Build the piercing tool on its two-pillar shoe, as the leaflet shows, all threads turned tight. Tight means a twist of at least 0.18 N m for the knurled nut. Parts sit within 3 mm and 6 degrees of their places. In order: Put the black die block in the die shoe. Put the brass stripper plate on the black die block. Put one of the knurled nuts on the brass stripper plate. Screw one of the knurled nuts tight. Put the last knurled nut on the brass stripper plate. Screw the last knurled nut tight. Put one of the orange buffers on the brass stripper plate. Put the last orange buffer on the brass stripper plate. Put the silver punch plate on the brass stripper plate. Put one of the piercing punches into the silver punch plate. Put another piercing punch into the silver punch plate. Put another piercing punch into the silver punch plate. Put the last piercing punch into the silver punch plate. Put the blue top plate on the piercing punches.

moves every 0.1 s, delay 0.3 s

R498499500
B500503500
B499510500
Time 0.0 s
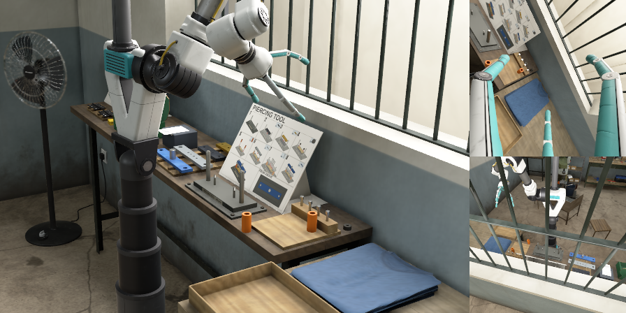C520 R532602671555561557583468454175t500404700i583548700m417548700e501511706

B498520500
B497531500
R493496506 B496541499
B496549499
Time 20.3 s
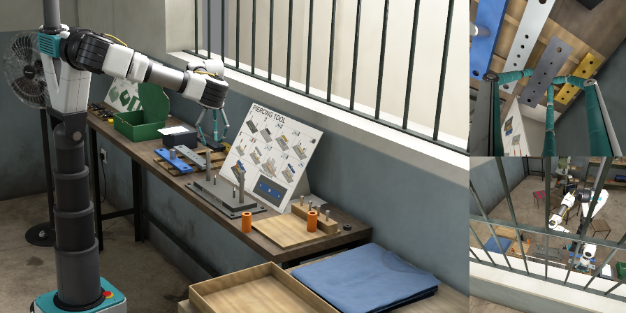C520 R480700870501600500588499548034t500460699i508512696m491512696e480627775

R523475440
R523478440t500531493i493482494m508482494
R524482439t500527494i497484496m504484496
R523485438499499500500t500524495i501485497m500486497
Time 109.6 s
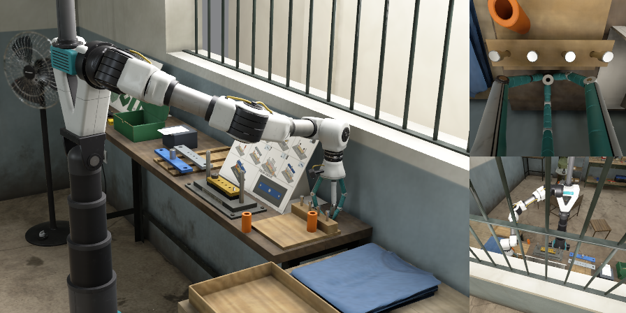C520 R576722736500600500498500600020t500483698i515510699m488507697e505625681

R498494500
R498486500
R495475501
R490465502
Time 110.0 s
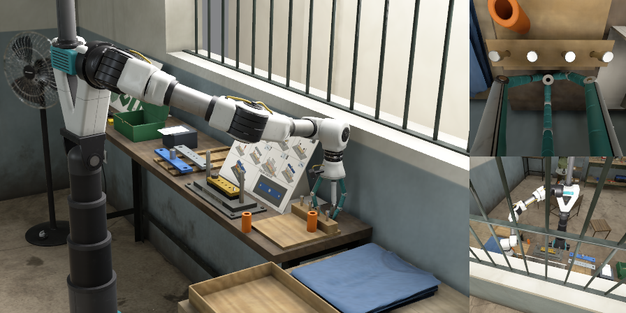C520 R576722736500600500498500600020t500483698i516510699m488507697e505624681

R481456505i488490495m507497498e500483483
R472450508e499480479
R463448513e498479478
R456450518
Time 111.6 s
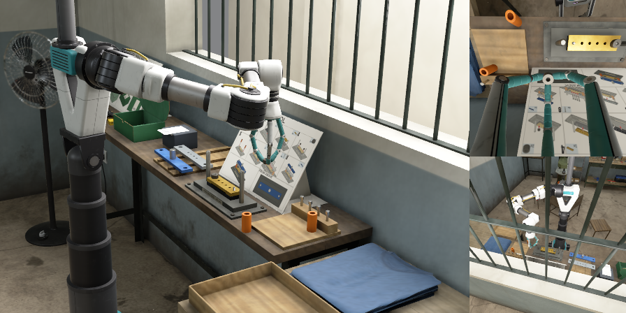C520 R521681761501600500498500600020t500483698i516509699m489507698e505612671

R456537509
R471544501
R485542495
R493535495
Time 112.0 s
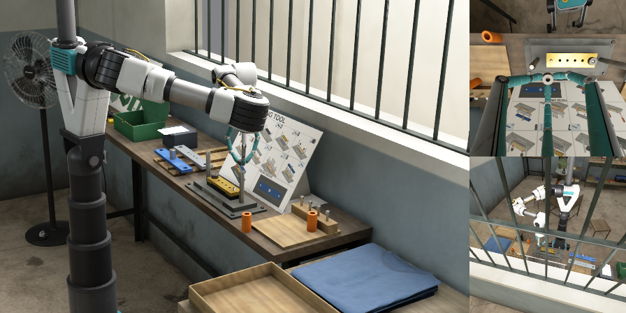C520 R503688768500600500498500600020t500482698i516509698m488507698e505618677

R497523497
R498512499
hold
R499500500
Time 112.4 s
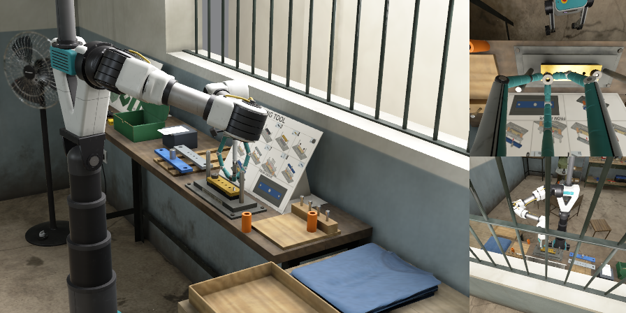C520 R499702767500600500498500600020t500482698i516509698m488507698e504623676

Rm505497498
hold
hold
hold
R499500500
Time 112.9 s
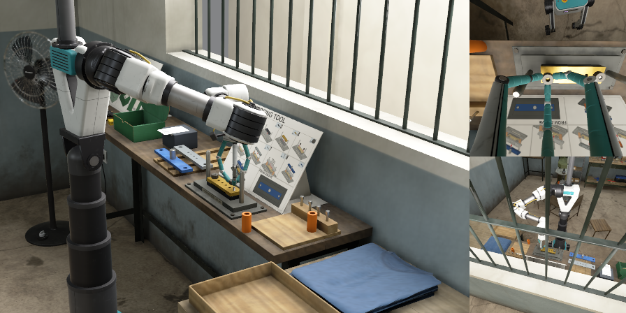C520 R499703767500600500498500600020t500482698i516509698m488506698e503624676

R500502500
R501503500
R501504500
R501504500
R500505500m505498498
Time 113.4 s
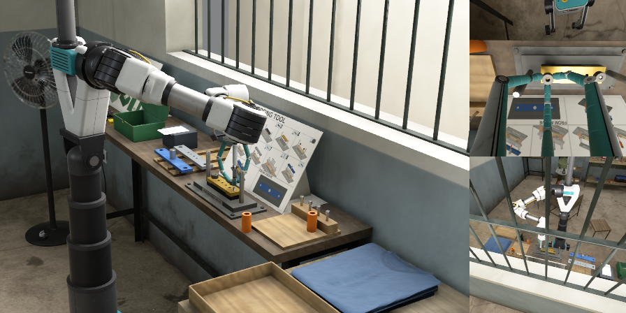C520 R500703767500600500498500600020t500482698i516509698m488506698e503624676

R499505501
R499506501
R499505501
R499505500
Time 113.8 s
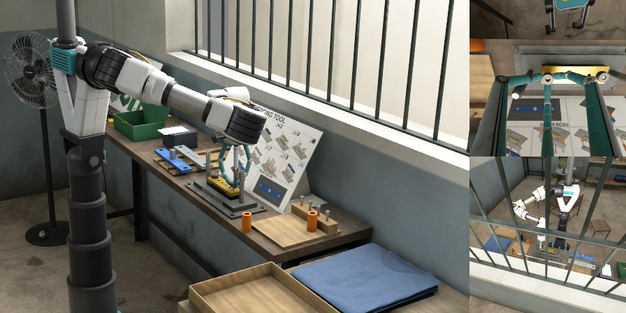C520 R500705767500600500498500600020t500482698i516509698m488506698e503625676

R498504500t501510497m504498499
Ri486488494m505498499
Rt501512496i485487493m507497498
R499499500t501514495i483486492m510495496
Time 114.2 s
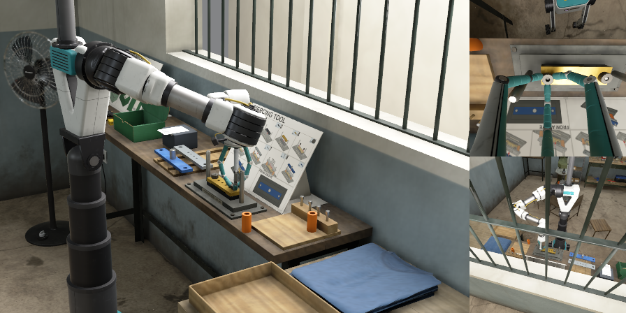C520 R500707767500600500498500600020t500482698i516509698m488506698e503626676

Rm510495497
Rt501513496
Rt501513496m509496497
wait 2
R498499500500520499500t501509497i488489494m503499499
R498499500500539499500
R498499501500554500500i486488494
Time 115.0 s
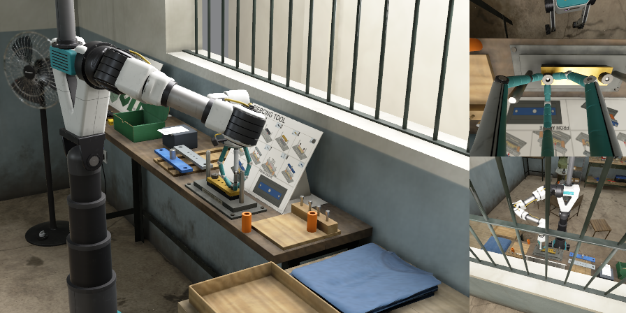C520 R500707767500600500498500600020t500482698i516509698m488506698e503626676

R499499501500558500500i487489495
R499499501500559500500t501512497i485488494m506497498
R498499502500556500500t501513496i484487493m508496497e497506497
R498499502500540500500t501515495i482486492m511495496
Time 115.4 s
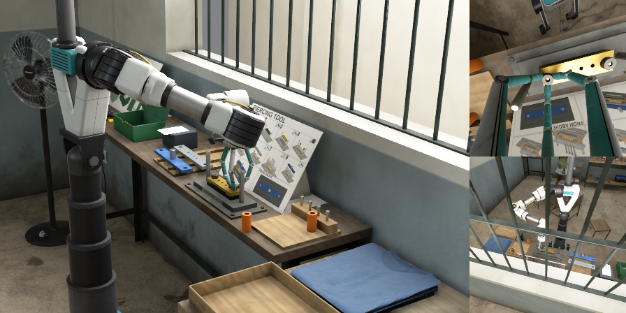C520 R500707767500600500540500591021t500482698i516508698m488507698e502628676

Rt501515495
Rt501514496i483486493
R499499502500502499500t501514496
hold
